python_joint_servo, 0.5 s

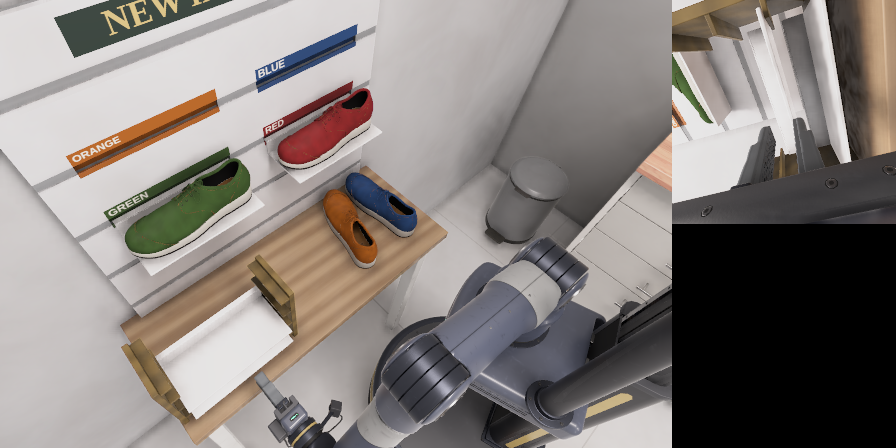R joints -69 80 70 86 -88 60, 450 399 106, 96 -29 0, 0 0 -100, 22. Torso joints 483. Base. Camera 224 551 1006, 27 -52 -81, -86 -51 4
arm.servo_j([-1.206, 1.391, 1.226, 1.509, -1.534, 1.044])
arm.gripper.move(0.022)
torso.move(0.483)
base.move(0.000, 0.000, 0.000)

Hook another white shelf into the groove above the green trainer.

arm.servo_j([-1.071, 1.420, 1.179, 1.395, -1.464, 1.033])
